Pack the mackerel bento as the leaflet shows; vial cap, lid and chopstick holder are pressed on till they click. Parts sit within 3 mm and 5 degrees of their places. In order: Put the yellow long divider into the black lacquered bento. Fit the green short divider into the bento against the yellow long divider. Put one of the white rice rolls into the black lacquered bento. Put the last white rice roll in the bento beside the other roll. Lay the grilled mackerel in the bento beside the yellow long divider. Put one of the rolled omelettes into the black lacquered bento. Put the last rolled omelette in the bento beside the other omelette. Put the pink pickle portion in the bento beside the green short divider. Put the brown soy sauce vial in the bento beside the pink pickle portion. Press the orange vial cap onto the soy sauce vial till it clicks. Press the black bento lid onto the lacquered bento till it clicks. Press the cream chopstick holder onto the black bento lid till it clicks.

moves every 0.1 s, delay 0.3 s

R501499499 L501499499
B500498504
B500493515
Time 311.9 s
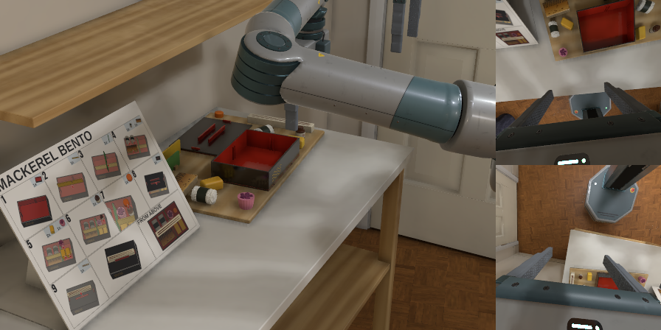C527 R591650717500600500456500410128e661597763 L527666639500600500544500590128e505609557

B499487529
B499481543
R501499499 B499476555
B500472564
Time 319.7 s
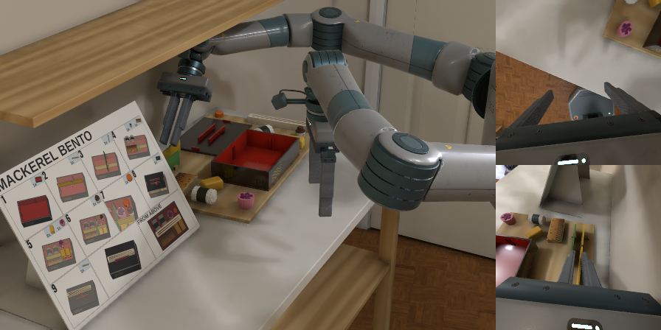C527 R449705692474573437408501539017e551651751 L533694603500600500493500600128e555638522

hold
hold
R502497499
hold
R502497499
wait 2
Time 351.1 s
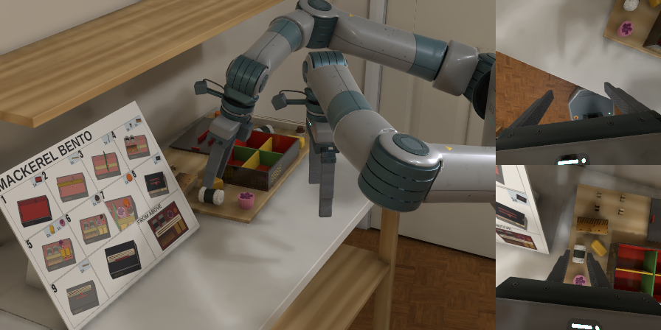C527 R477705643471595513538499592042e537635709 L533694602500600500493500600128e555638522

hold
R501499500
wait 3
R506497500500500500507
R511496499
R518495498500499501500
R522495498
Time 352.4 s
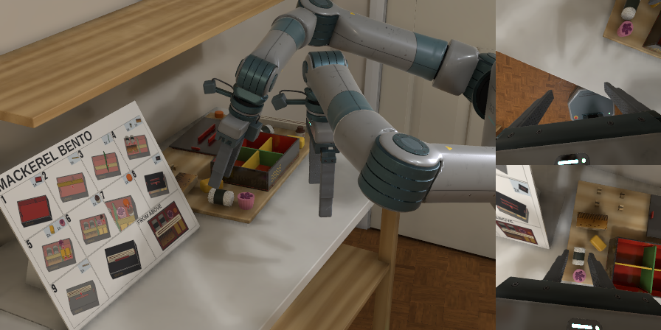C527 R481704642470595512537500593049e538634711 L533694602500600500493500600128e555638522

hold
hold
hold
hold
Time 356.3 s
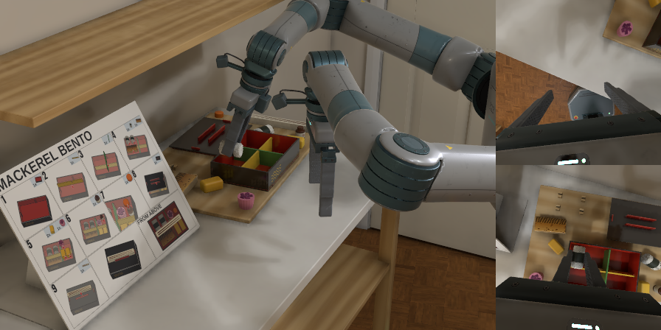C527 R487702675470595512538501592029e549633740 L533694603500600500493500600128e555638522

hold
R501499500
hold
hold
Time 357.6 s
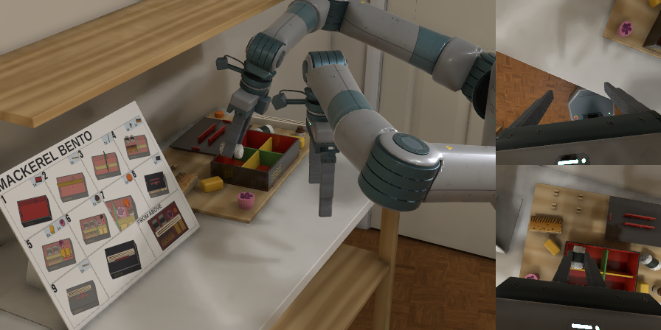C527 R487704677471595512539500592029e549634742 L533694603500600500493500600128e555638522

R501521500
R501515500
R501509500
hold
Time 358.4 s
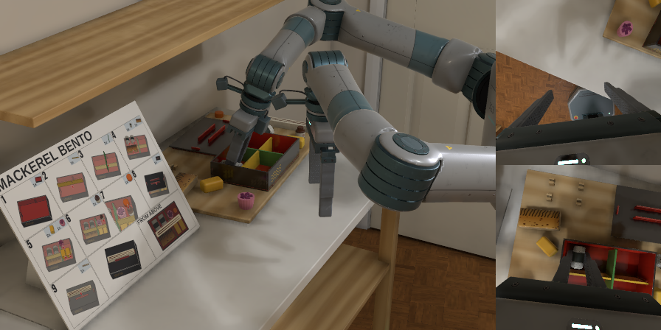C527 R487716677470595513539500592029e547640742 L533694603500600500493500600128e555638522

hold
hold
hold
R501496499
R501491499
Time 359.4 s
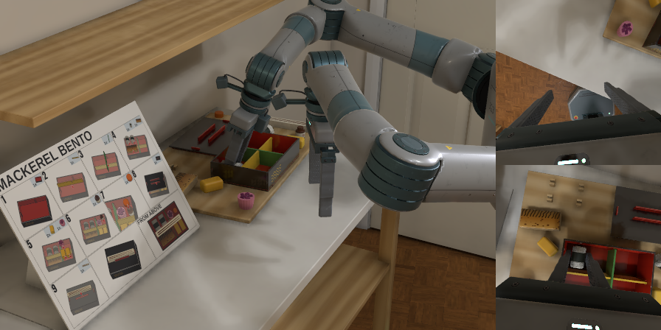C527 R487715677470595513539500592038e548639742 L533694603500600500493500600128e555638522

R519488548501473504500
R522494556501469504500
R524496558500467504500
R525498558500467504511e564522563
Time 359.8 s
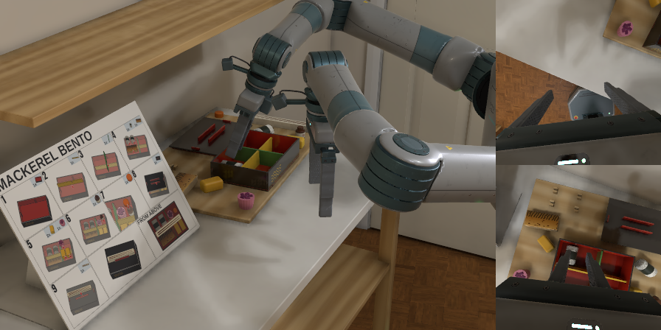C527 R489705683467594509528500596038e554635750 L533694602500600500493500600128e555638522

R525498557499467505500
R526498557499467505500
R526497558499466505500
R526497557499467504500
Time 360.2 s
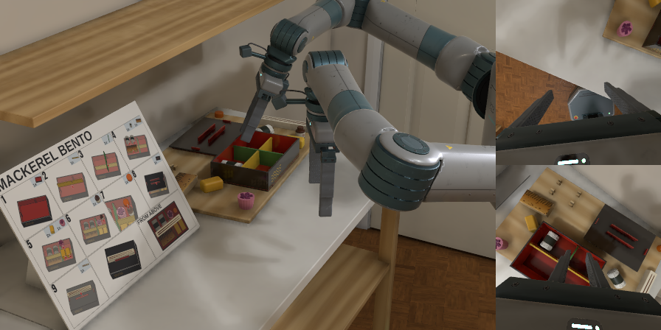C527 R496703701461592497493500600038e572641772 L533694603500600500493500600128e555638522

R525499554498468504500
R522500545499473502500
R517502533500480501500
R511504520501487499500
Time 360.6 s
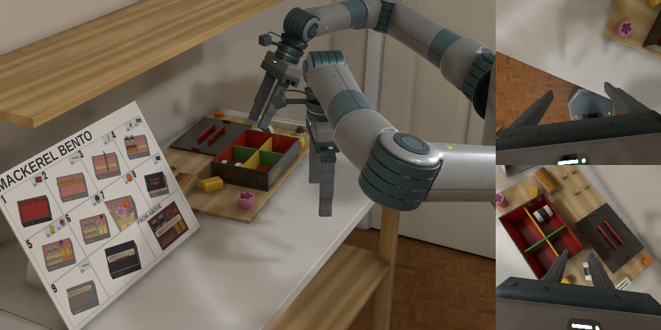C527 R504703720461590481457500590049e595650788 L533694603500600500493500600128e555638522

R506504510
R503503504502497498500
hold
hold
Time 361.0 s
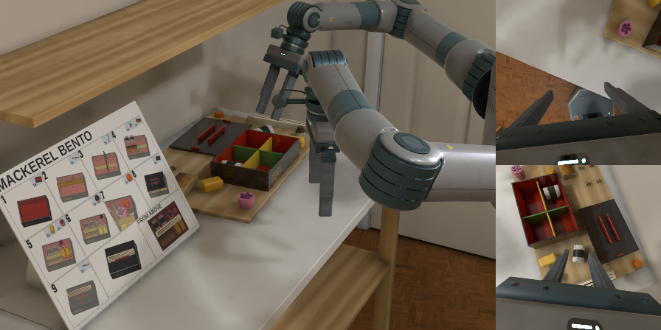C527 R510704732465589471436500577049e607656793 L533694603500600500493500600128e555638521

hold
hold
hold
hold
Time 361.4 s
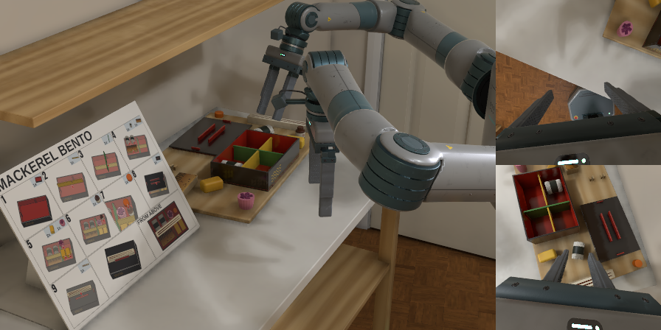C527 R510705733468590471434500575049e607656793 L533694603500600500493500600128e555638522

hold
R501498498
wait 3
R499502498
R498507496
R495516494
R493523491
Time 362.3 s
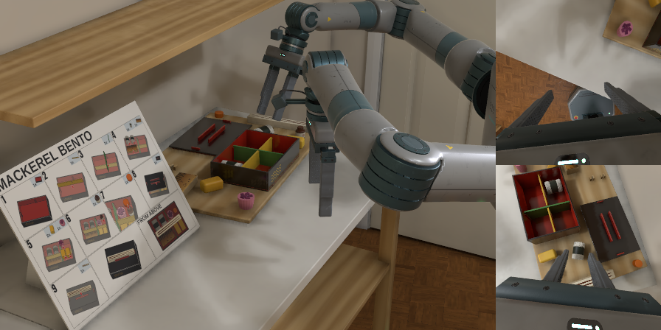C527 R510705733468590471434500575049e606656793 L533694603500600500493500600128e555638522

R493526491500499501500
R493524491e491501497
R495518493e492499497
R497511495
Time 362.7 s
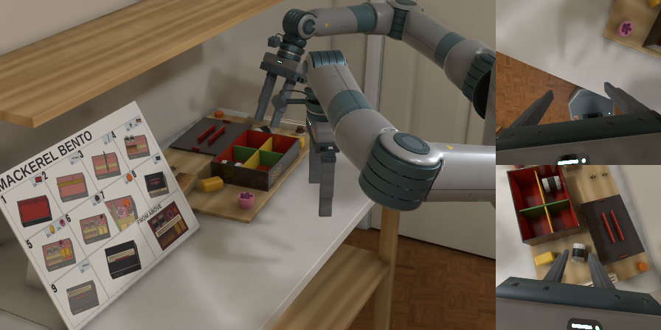C527 R508710731468590471434500575049e605656792 L533694603500600500493500600128e555638522

hold
hold
hold
hold
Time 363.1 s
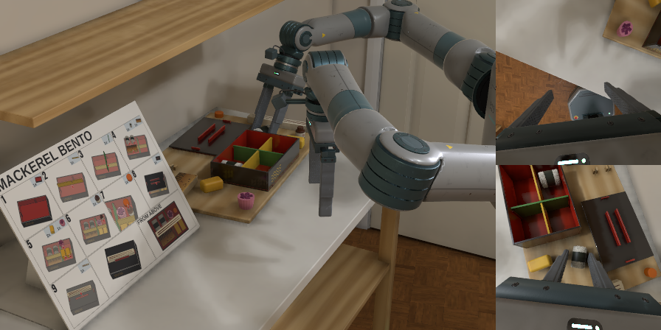C527 R507716729467590471433500574049e603657791 L533694603500600500493500600128e555638522

R501498499500500500479
hold
hold
hold
hold
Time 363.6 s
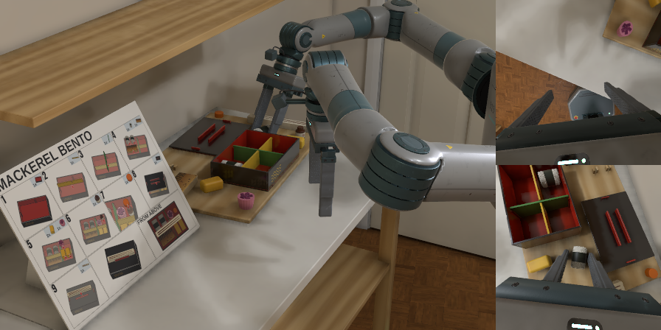C527 R507717729467590471433500574047e603657791 L533694603500600500493500600128e555638522

R501494499
R501487499499500501500
R501475499497500503500
R500465498496501504500
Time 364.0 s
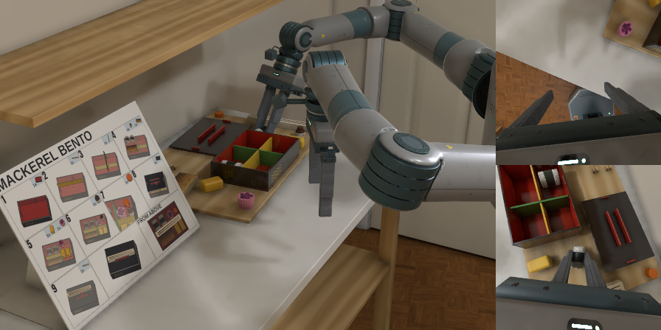C527 R506716729467590471433500574029e602657791 L533694603500600500493500600128e555638522

R498461493497506504500
R495464485498512503500
R490474472499521502500
R486484462500528500500
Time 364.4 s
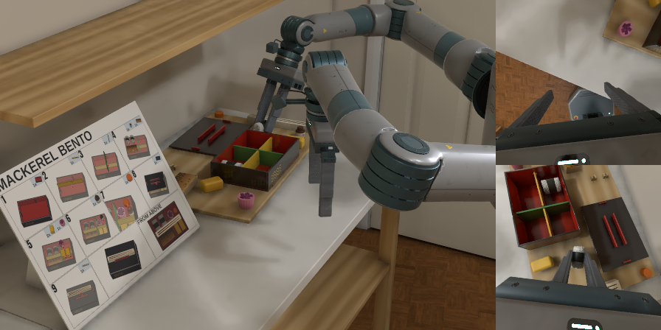C527 R506711729465588469433500575029e604656792 L533694603500600500493500600128e555638522

R483492454500534499500e451475475
R482495450501538498500
R482497448501540498500
R482497446501541498500
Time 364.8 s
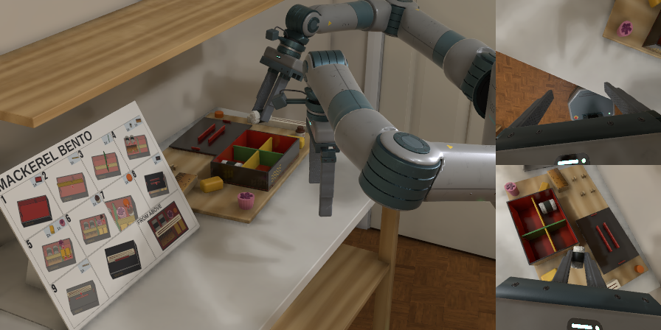C527 R504702722458587475449500586029e600653790 L533694603500600500493500600128e555638521

R482498446500541498500
R484498448500540498500e432473433
R486499453499536499500e442477435
R490500461500530499500
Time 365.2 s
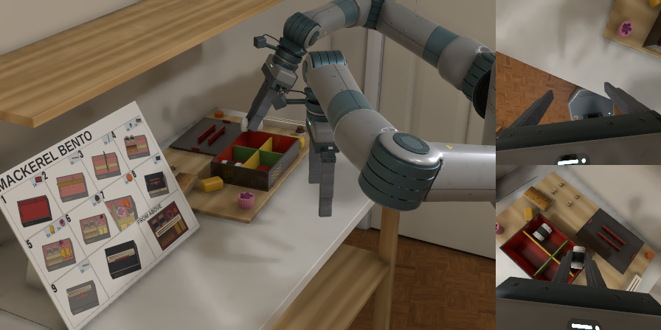C527 R497701707454589495489500599029e579643778 L533694603500600500493500600128e555638522

R494502473500521500500
R497504484500512500500
R499504493
R500503497
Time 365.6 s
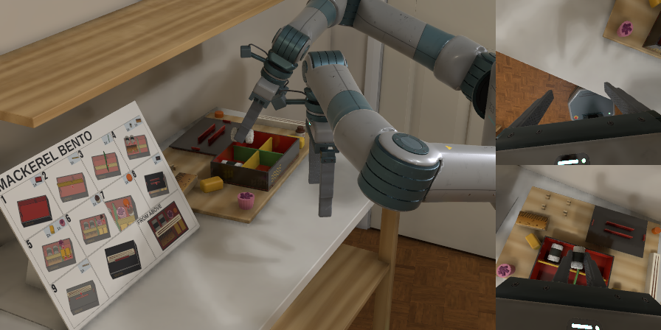C527 R492701691458590513529500596029e560635758 L533694603500600500493500600128e555638522

hold
hold
hold
hold
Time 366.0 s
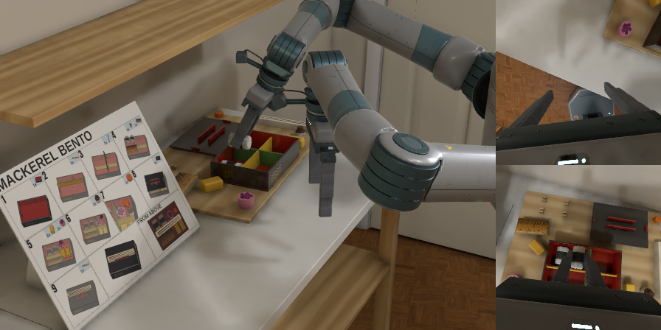C527 R491702687460590517539500592029e555635752 L533694603500600500493500600128e555638522

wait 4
R501500500500501500500
R501502500
R501508501
R501514501
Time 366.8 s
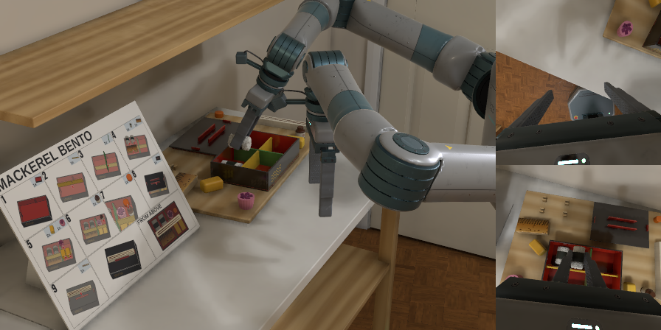C527 R491703687460590517539500592029e555635752 L533694603500600500493500600128e555638522

R501520501
R501524500
R501524499
R501521499
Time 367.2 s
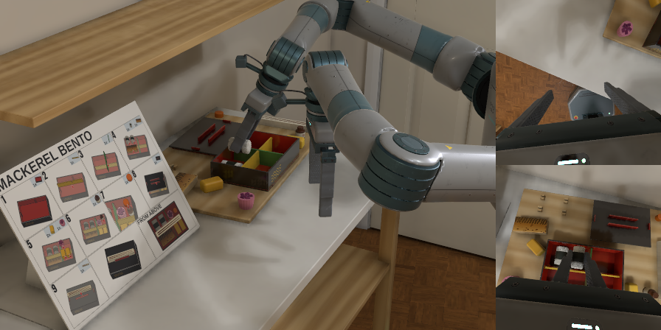C527 R491705687460590517540500592029e555636752 L533694603500600500493500600128e555638522

R501515499
R501509500
hold
hold
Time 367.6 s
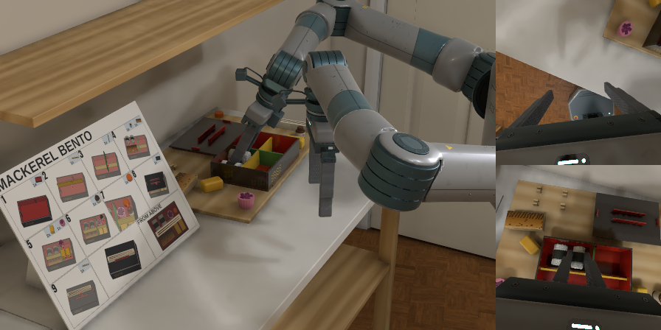C527 R491714687460590517540500592029e554640752 L533694603500600500493500600128e555638522

hold
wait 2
R501499499500500500509
hold
hold
